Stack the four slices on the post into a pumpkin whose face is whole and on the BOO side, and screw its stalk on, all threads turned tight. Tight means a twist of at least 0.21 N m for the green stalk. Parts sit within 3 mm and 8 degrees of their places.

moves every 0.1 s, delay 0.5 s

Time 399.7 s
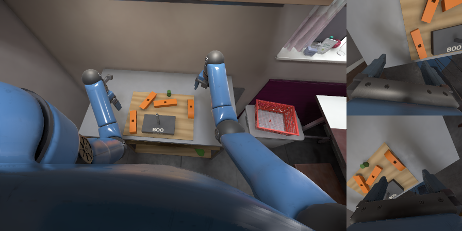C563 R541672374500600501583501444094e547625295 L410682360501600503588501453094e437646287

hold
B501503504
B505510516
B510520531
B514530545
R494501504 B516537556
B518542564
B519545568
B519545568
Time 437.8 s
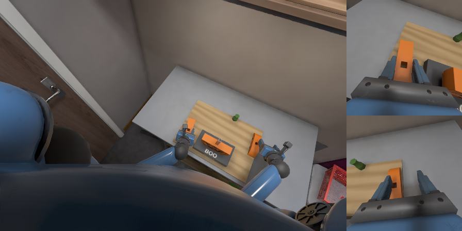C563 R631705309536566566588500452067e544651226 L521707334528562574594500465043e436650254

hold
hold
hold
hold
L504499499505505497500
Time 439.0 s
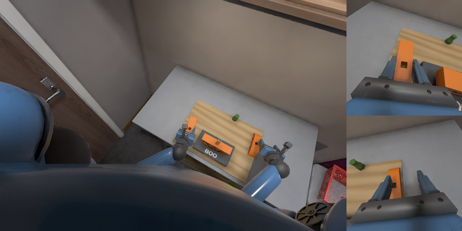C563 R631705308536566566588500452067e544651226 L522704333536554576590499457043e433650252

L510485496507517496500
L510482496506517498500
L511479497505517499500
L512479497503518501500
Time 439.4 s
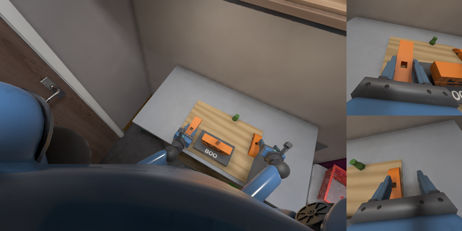C563 R631705308536566566588500452067e544651226 L526701332557538573579499439043e431649249

L514480498502518503500
L515480498501518504500
L517479498500518505500
L519478497500517506500
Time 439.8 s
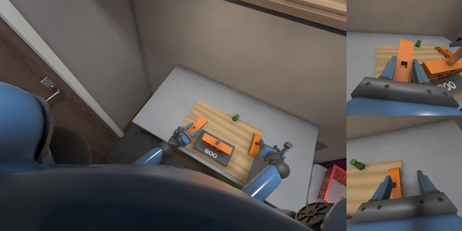C563 R631705308536566566588500452067e544651226 L530695331576527559561503421043e432648245

L520477495500517506500
L519477493499517506500
L519478491499517507500
L519480488499517507500
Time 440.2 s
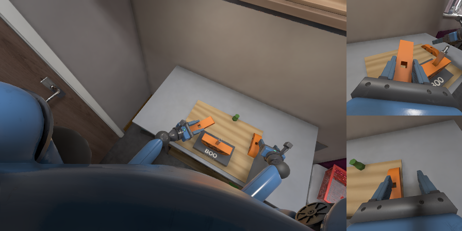C563 R631705308536566566588500452067e544651226 L536686330588529537537507407043e437649246

L518482486499517507500
L516484484500517507500
L515487481500517507500
L513490479499517507500
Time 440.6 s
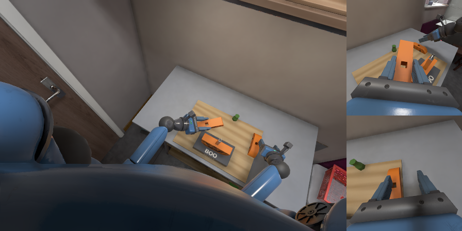C563 R631705308536566566588500452067e544651226 L544677328592537513511509401043e444651255

L511495477499517508500
L510499476499516508500
L508502476499515507500
L506504478499512506500
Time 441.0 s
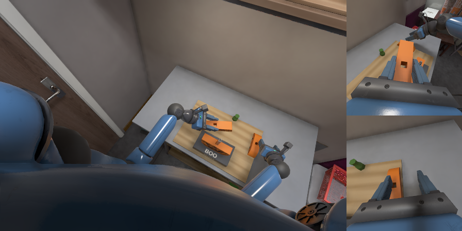C563 R631705308536566566588500452067e544651226 L552669322587548490484508402043e452651265

L503503487500507504500
hold
hold
hold
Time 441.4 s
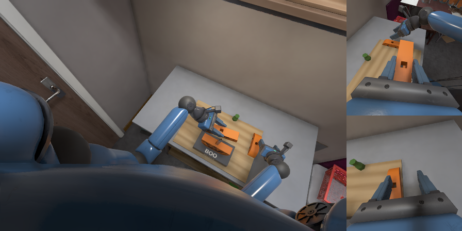C563 R631705308536566566588500452067e544651226 L557666311575558468459503409043e460649273

L500504500499500499500
L500510500
L499515500
L499517500
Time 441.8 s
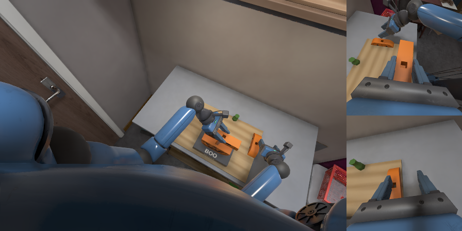C563 R631705308536566566588500452067e544651226 L559668305567562459448500415043e463648275

L500516500
L500514500
L499517499
L500523499
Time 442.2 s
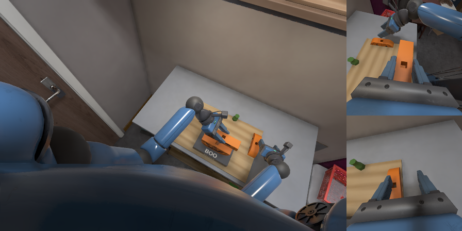C563 R631705308536566566588500452067e544651226 L559670306567561458448500415043e463649275

L500524500
L500523500
L500517500
L500510500500500500522
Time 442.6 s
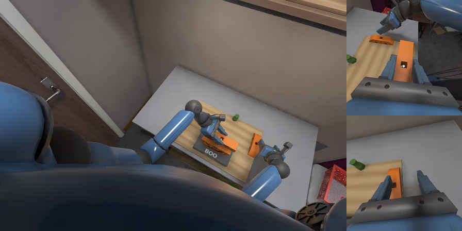C563 R631705308536566566588500452067e544651226 L559677306567561459448500415043e462649274

L500504500
R500500500
hold
hold
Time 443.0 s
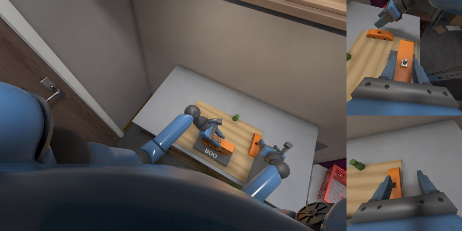C563 R631705308536566566588500452067e544651226 L559688306568561458448500415043e462649274

hold
L498499500
L491493505
L483487510
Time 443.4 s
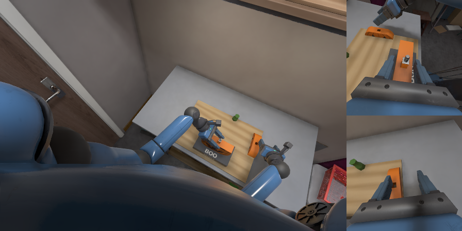C563 R631705308536566566588500452067e544651226 L559690306568561458448500415059e462649274

L481485512
L483486510
L490492505
L497498501
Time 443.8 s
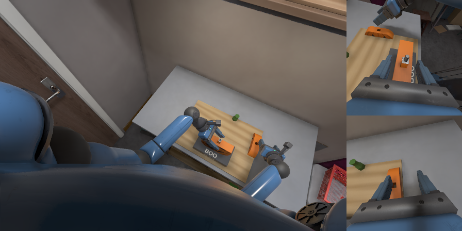C563 R631705308536566566588500452067e544651226 L558690306567561458448499415065e462649274

hold
hold
R489499503 L491497504500495500500
R479499506 L480495508500490499500
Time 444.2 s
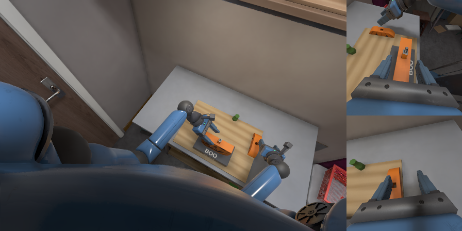C563 R631705308536566566588500452067e544651226 L551684311568561459448500414065e459649274

R477499506 L471495510500487499500
R479500505 L466496511500484500500
R488500503 L465500510500483500500
L467504508500484500500
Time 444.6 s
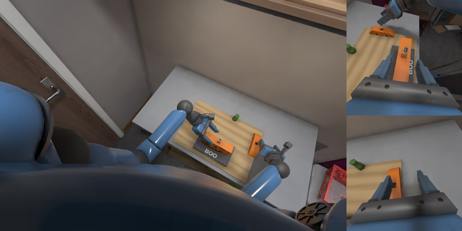C563 R630705308536566566588500452067e544651226 L550684311568561459449500414065e459649274

L473505506500487501500
L480504504500490501500
R500500500 L489503502500494500500
hold
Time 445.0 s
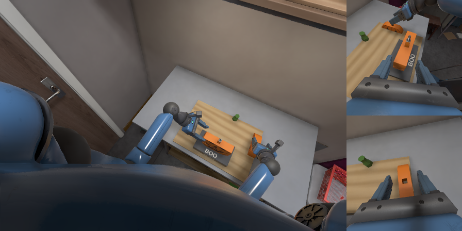C563 R621705311536566566588500452067e541650222 L537682316576561475469500405065e451651265

hold
hold
R502506503500500499500
R503513506
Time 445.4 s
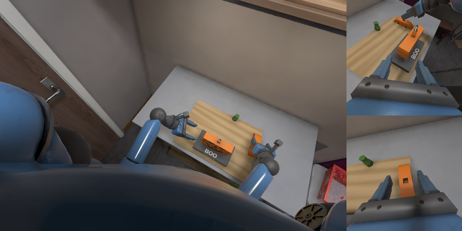C563 R621705311536566566588500452067e540650221 L525684318579561489487500401065e444651253

R502518505
R501519503500500500460
R501516502500500500460
R500511501500500500460
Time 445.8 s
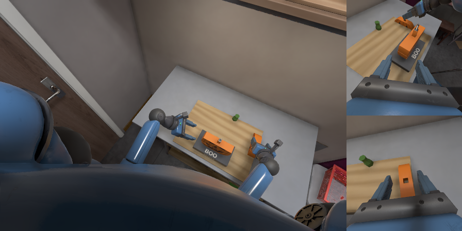C563 R621706311536566566588500452067e540650221 L525684318579561490488500401065e444651252

R500505500500500500460
R500501500500500500471
hold
R500500500500500500490
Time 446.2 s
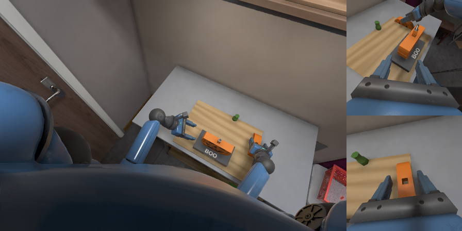C563 R622713313536566566588500452067e543650224 L525684318579561490488500401065e444651252

R500500500500500500490
R500498500500500500490
R500488500
R500478500
R499475499
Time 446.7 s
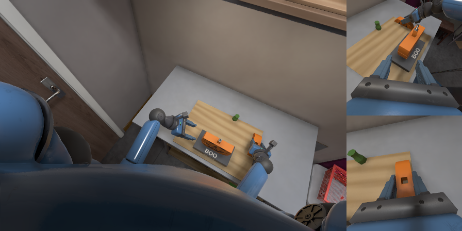C563 R622716314536566566588499452042e544651224 L525684318579561490487500401065e444651252

R499477499
R500486500
R501495501
hold
hold
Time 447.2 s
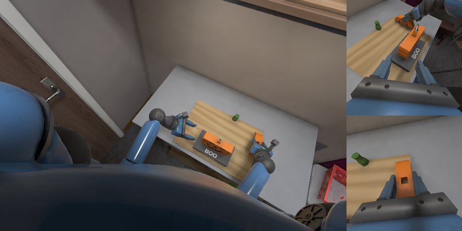C563 R622711313536566566588499452042e543650223 L525684318579561490487500401065e444651252

R490492504500494500500
R480484508499487500500
R476481509499483501500 L499499500
R474480508499482501500
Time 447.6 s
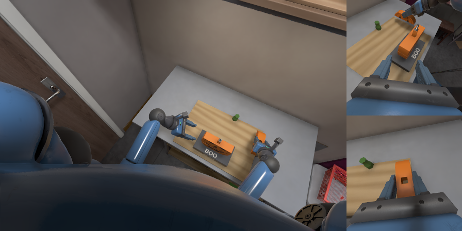C563 R622704313536566566588499452042e542650222 L525684318579561490487500401065e444651252

R474480507500481501500
R473480505500481501500
R473479503500481501500
R471480501500481501500 L500500500
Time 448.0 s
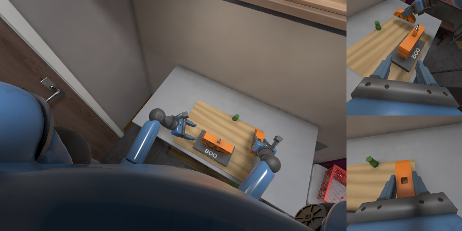C563 R618701315530566569592499461042e541650222 L525684318579561490487500401065e444651252

R471480500501482500500
R471480499501482500500
R471480497500481501500
R471480496500481501500
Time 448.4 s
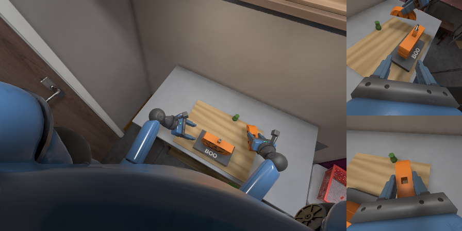C563 R606692318509567574599500488042e541650222 L525684318579561490487500401065e444651252

R472481496501481501500
R472482495501481501500
R472484494501482500500
R472485493501482500500
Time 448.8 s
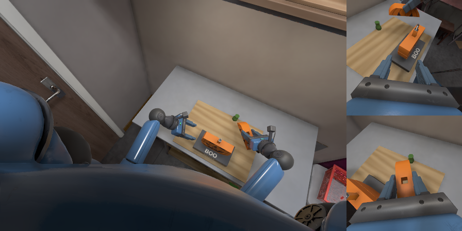C563 R593683319488567574599500516042e541650222 L525684318579561490487500401065e444651252

R471487492500481501500
R471490492500481501500
R472493491500482500500
R472496489500482500500
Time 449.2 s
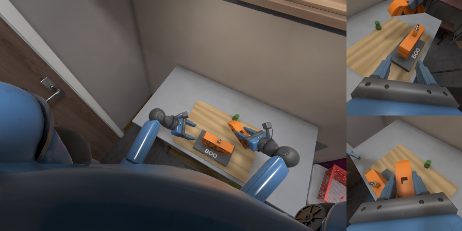C563 R580675316467566567590500544042e543650223 L525684318579561490487500401065e444651252

R474498489500483500500
R478500490500486500500
R487501494500492500500
hold
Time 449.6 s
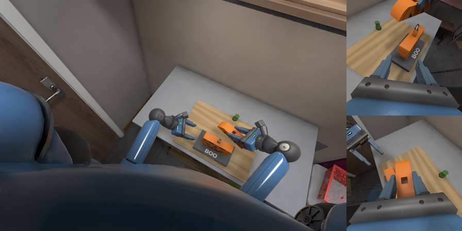C563 R567669313449565556574500568042e545651224 L525684318579561490487500401065e444651252

hold
hold
hold
R500504500
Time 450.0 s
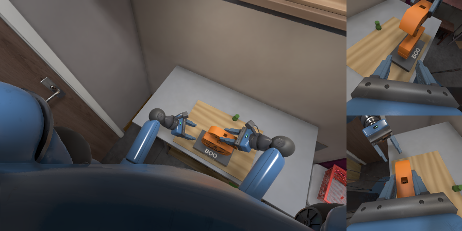C563 R556668309437566541554500584042e546651223 L525684318579561490487500401065e444651252

R500510500
R500515500
R500517500
R500517500
R500515499
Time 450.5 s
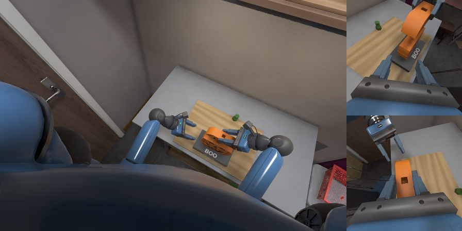C563 R555668308436566540552500585042e546651223 L525684318579561490487500401065e444651252

R500513499
R499513500
R500510500
R500508500500500500523
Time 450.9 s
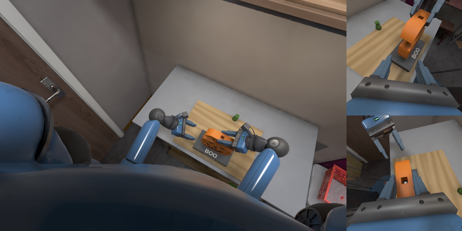C563 R555674308436566540552500585042e545650222 L525684318579561490487500401065e444651252

hold
hold
hold
hold
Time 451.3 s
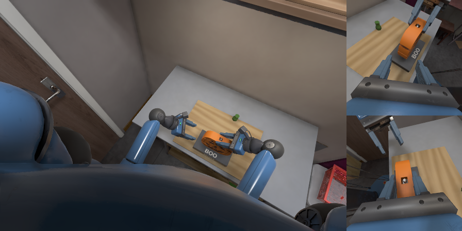C563 R555681308436566540553500585042e544650221 L525684318579561490487500401065e444651252

hold
R502499499
R509493495
R516486490
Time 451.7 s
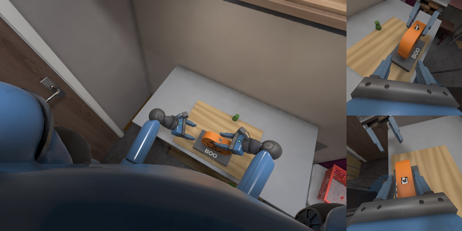C563 R555683308436566540553500585059e544650221 L525684318579561490487500401065e444651252

R519485488
R517487490
R510492494
hold
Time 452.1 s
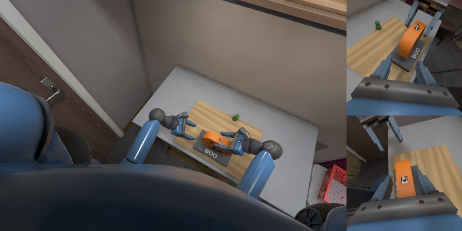C563 R555683308436566540553500585065e544650221 L525684318579561490487500401065e444651252

hold
hold
R504495510502496497486
R510490522504493493500
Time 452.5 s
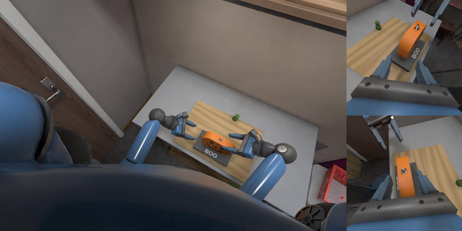C563 R563676303436566540553500585065e544651224 L525684318579561490487500401065e444651252

R513491529505490490500
R514494531506488488500
R515499531506487488500
R514504529505487488500
R513508525503486488500
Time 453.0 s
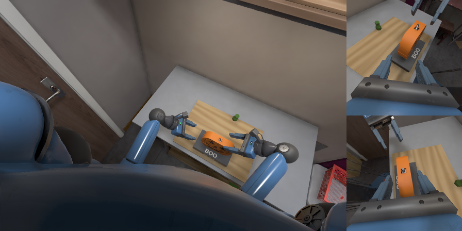C563 R564675305436566539551498586065e546651226 L525684318579561490487500401065e444651253

R513511522503486488500
R513514521502486489500
R513516519501485489500
R513516517501485489500
